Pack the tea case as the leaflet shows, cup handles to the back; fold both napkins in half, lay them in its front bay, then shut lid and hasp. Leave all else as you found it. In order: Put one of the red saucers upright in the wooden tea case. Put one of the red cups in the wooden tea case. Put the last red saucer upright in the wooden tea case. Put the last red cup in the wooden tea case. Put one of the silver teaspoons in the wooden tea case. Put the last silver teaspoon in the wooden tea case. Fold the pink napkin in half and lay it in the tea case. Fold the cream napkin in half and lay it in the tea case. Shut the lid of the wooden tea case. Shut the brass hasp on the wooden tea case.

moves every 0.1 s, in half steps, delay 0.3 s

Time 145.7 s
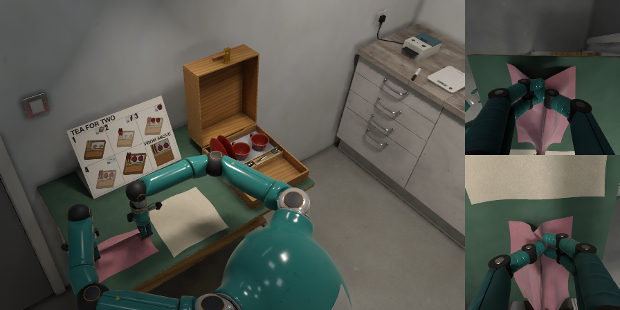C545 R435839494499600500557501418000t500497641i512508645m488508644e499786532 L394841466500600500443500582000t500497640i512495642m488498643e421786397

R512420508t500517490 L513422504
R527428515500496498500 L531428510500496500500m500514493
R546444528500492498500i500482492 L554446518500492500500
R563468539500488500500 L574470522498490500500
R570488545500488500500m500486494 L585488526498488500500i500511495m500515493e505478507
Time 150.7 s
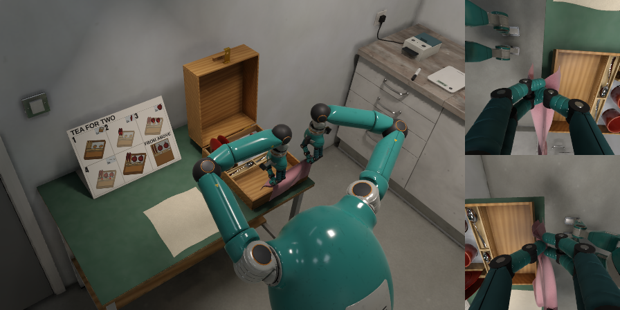C545 R594812569500600501561501421000t500496642i512508646m488508645e666770566 L555814538499600500439500579000t500496640i512496643m488501644e493763498

hold
hold
hold
L500500500
hold
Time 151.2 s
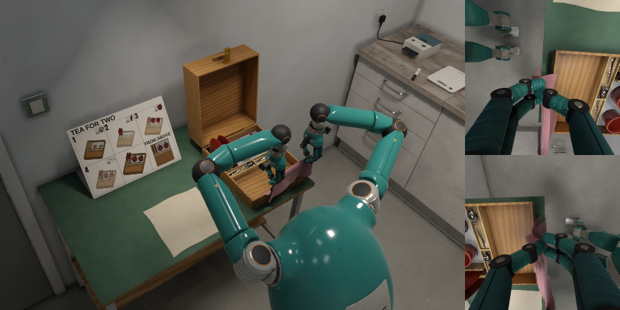C545 R593812569500600501561501421000t500496642i512508646m488508645e666770567 L554814538499600500439500579000t500496640i512496643m488501643e492763498

hold
hold
R504524499 L502524500
R506550501 L504548501
R498558513 L496558513
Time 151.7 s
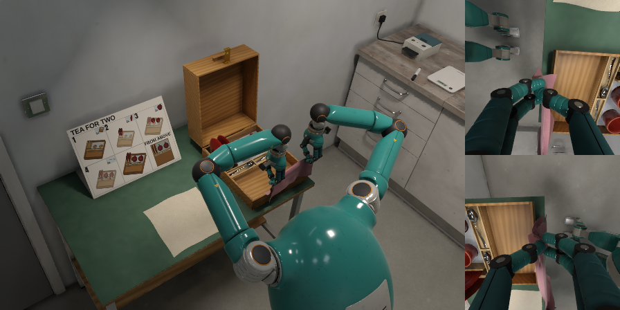C545 R593812569500600501561501421000t500496642i512508646m488508645e666770567 L554814538499600500439500579000t500496640i512496643m488501643e493763498

R489554525498502500500 L487552525500502500500
R475542538 L473540540
R465530548 L465528550
R465534548505500503500 L463534548502500502500
R470544543507500505500 L468544543507500503500
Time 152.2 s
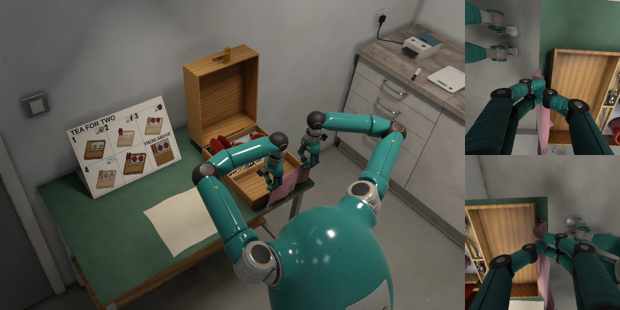C545 R591825573500600499560499420000t500496642i512508646m488508645e665774568 L552827544499600499440500580000t500496640i512496643m488501643e492771500

R473550538507500505500 L473550538507500505500
R474554534507500505500 L472552536507500505500
R474554534509500506500e483516507 L472552536509500504500
R474552536509500506500e485516507 L472552536509500506500
R474542536509500506500 L472542536509500506500
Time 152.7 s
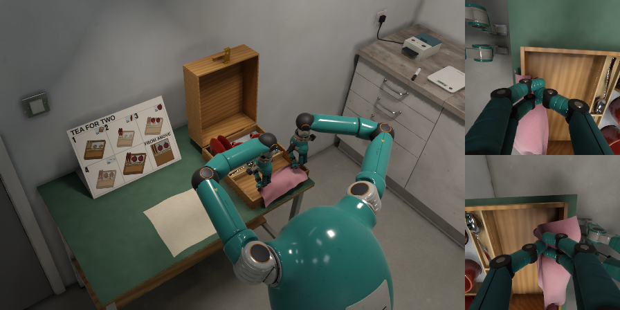C545 R582838585497600504560505420000t500496642i512508646m488508645e657782573 L543839555496600503440495580000t500496640i512496643m488501643e492778501

R474534534510500508500 L474534536509500506500
R472518536512500510500 L473516538514500507500
R474518534512500508500 L474518536512500510500
R476514531512500508500 L476514533512500508500
R481512528509500506500 L479512529509500506500
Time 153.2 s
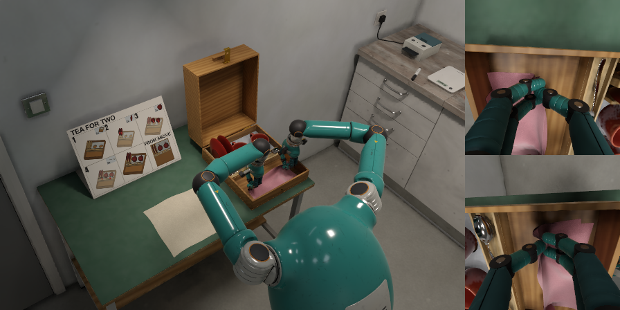C545 R574849596489598514560517422000t500496642i512508646m488508645e653787575 L534850567489598514441483579000t500496640i512496643m488502643e492783502

R489506516505500505500 L487506515
R497502505 L497502505502500502500
L500500500t500485490
hold
hold
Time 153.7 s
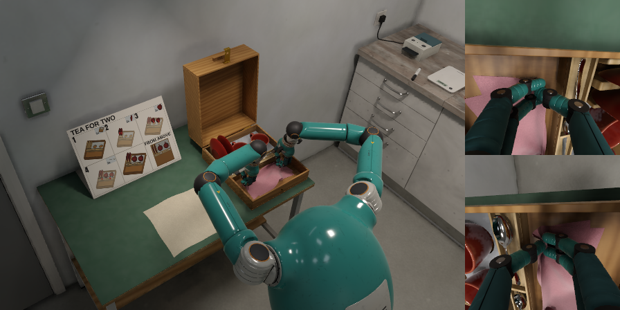C545 R570851601485597519559524423000t500497642i512508646m488508645e651789575 L530852572485597519441476577000t500496640i512496643m488503643e493784502

R500498500t500510494i500488494m500492496 Lt500494496i500506497m500504497
Rt500494501i500502499m500504500 L500498500t500512503i500493502m500489502
Rt500483503i500512501m500512502 Lt500519504i500484503m500484503
Rt500481504i500514501m500514502 Lt500525505i500484503m500476504
Li500487502m500479504
R500498500t500493501m500505501 L502498500m500483504
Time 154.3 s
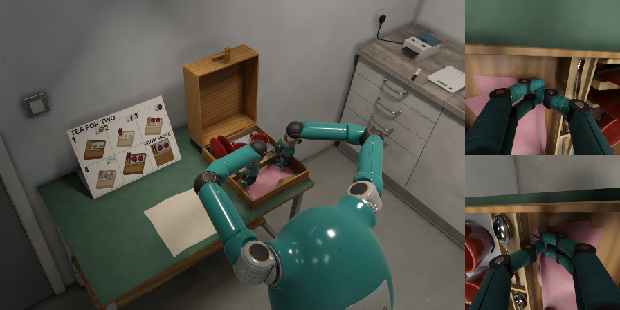C545 R570850601485597519559524423001t500492643i512509645m488511645e651789575 L530852572485597519441476577000t500499640i512492644m488500642e493784502

R500486500i500502500 L502486500m500494501
R500472500 L502474498
R501464496 L503466495t500501500
R505462493 L505460493
R508452488 L508450490
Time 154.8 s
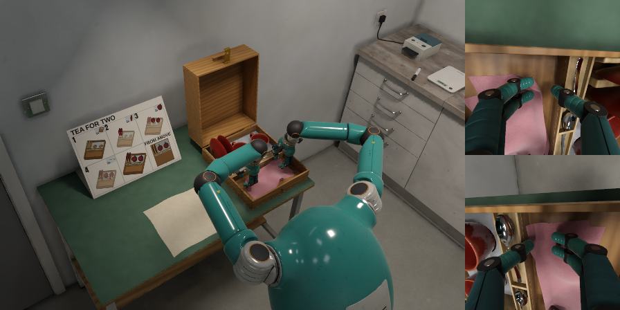C545 R570847601485597519559524423026t500478645i512521646m488521647e652788575 L531849571485597519441476577025t500521645i512479646m488479647e493782502

R511444486t500501500 L511446486
R511450486 L511452486
R508464490 L508464488
R503482495 L503480495
hold
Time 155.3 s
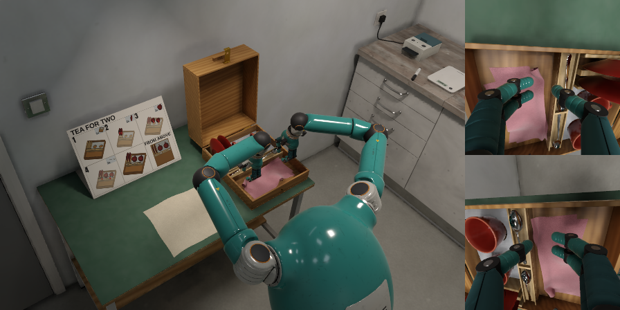C545 R573834598485597520559525423026t500478645i512521646m488521647e654782574 L533836568485597519441476577026t500522645i512479646m488479647e493775501

R500500500
L500500500
Re496510503 L504502499t500504500i500496500m500496500e498512502
R501506496495500495500 L523510504495500495500t500513500i500488500m500487500e514514511
R503514493488500492500 L542520506488500492500t500504500i500496500m500496500e535518522
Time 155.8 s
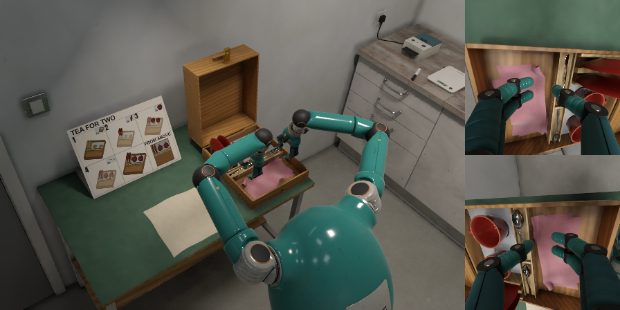C545 R573832597485597519559524423026t500478645i512521646m488521647e655781574 L533834568485597519441476577026t500522645i512479646m488479647e493774501

R504520491484500489500 L549526509488500492500t500509500i500491500m500491500
R507534486478500484500 L544544504488500492500t500513500i500486500m500487500
R504532489480500483500 L529544500t500522500i500478500m500478500
R502532491485500487500 L514548497
R503536493493500493500 L507546495500500498500
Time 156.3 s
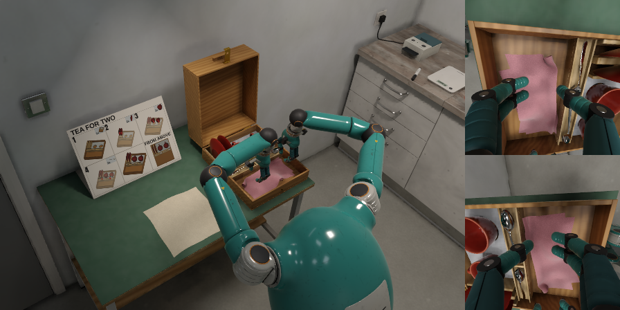C545 R575837595494600507560509421026t500478645i512521646m488521647e650785576 L543840569491599510440487579049t500533646i512468647m488468647e500780506

R503542495498500498500 L505540493
R502542498 L504524497
R500536500
R500522500
hold
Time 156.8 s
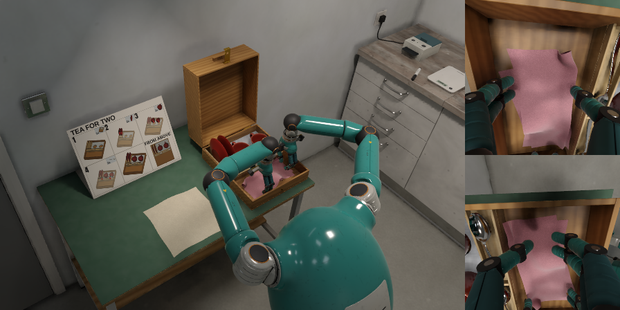C545 R575847593500600500561500420026t500478645i512521646m488521647e647790577 L546851568493599509440488579084t500551646i512450647m488450647e501786506

hold
hold
L500502500
R500502500 L500504500
R500506500 L500506500
R500506500
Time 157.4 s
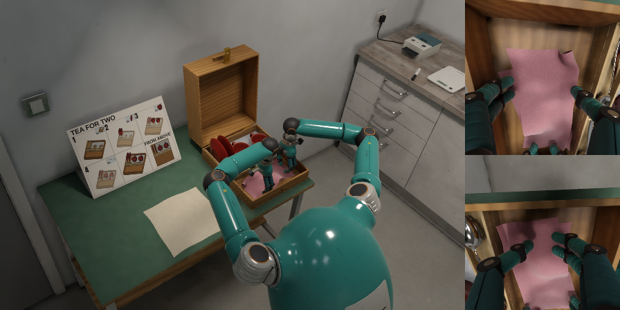C545 R575850593500600500561500420026t500478645i512521646m488521647e648791577 L546851568493599510440488579084t500551646i512450647m488450647e501786506

R500506500 L498504500
R500506500 L498504500
R500506500 L500506500
R500504500 L500504502
R500504500 L500504502
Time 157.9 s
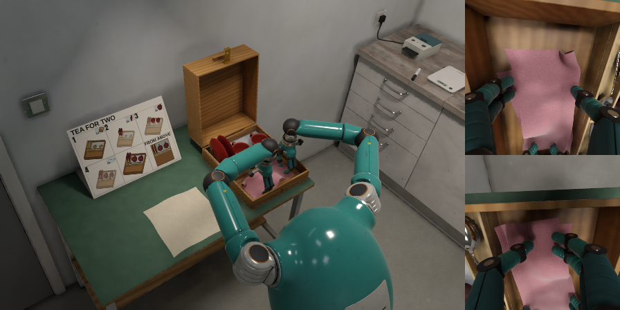C545 R575851593500600500561500420026t500478645i512521646m488521647e648792577 L546852568493599509440488579084t500551646i512450647m488450647e501787506

R500504500 L500504500
R500506500 L498506498
R500506500 L493506495
R500506500 L490506492m500499500
L490504492
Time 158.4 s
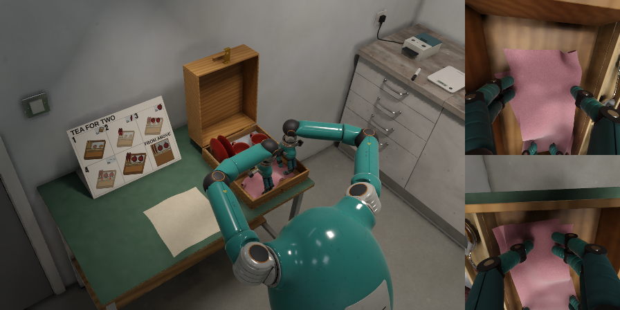C545 R575853593500600500561500420026t500478645i512521646m488521647e648792577 L546853568493599510440488579084t500551646i512450647m488450647e501787506

R500506500 L490504492
L488506492i500499500
L488506492
L488506492m500499500
Ri500500501 L490506490
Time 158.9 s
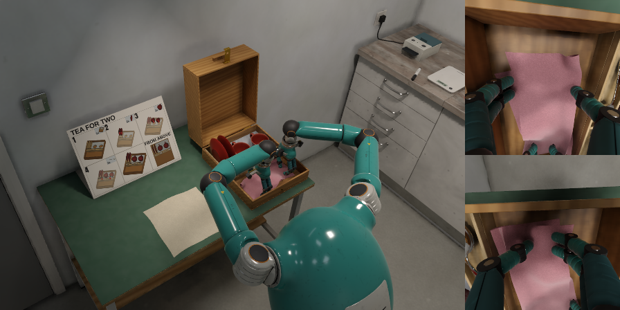C545 R575853593500600500561500420025t500478645i512521646m488521646e648792577 L543853566493599510440488579085t500551646i512450647m488450647e498787505

L488506490
L491506494
hold
hold
hold
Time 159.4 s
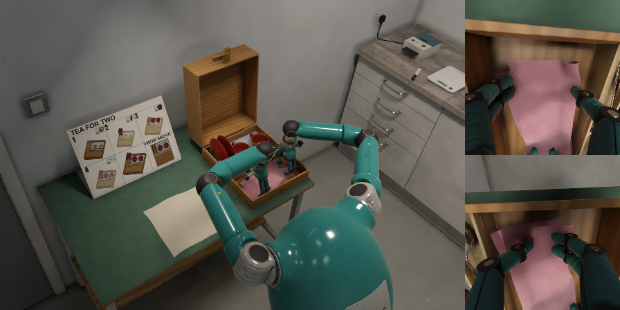C545 R575853593500600500561500420025t500478645i512521647m488521646e648792577 L541853564493599509440488579085t500551646i512450647m488449646e495787504

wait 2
L493506497
L487504498
R498504502 L485504497
Ri500501500 L487506498m500501500
R500504500
L496506499
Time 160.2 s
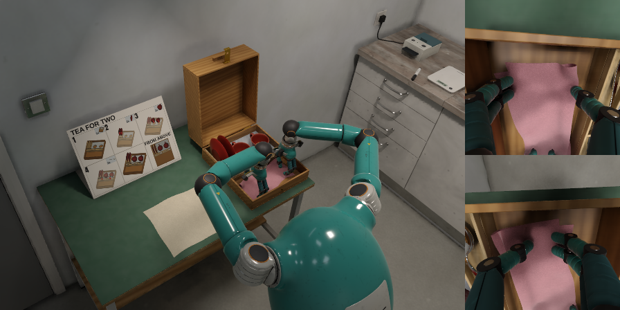C545 R575853593500600500561500420025t500478645i512521647m488521647e647793577 L539853563493599509440489579085t500551646i512449647m488449646e493787503

hold
hold
R500488502i500501501 L496488499m500502501
R500468502 L498468498
R500448500 L500448500m500501500
R497440496t500496500i500503500m500504500 L497438496t500496500i500504500m500504500
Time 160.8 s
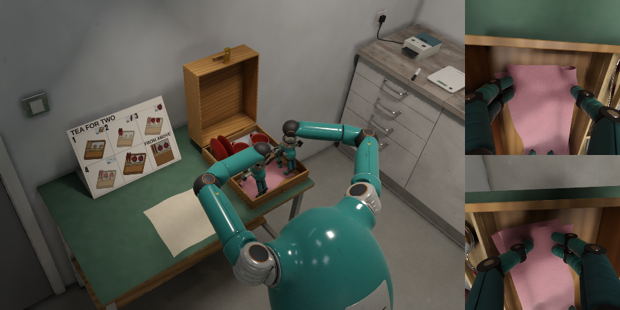C545 R575853593500600500561500420025t500478645i512521646m488521647e647792577 L539853563493599509440489579085t500551646i512449646m488449646e493786502

R482432489 L481430487i500503500m500502500
R463432477t500496500 L458434476498502500500t500488500i500509500m500508500
R437458461500502500500t500490500i500510499m500510500 L433458460498502498500t500495500i500506500m500506500
R421486450t500496500i500504500m500503500 L417486451495500497500t500492500i500512500m500508500
R414498446t500490500i500510500m500510500e416500508 L410498448495500497500t500495500i500505500
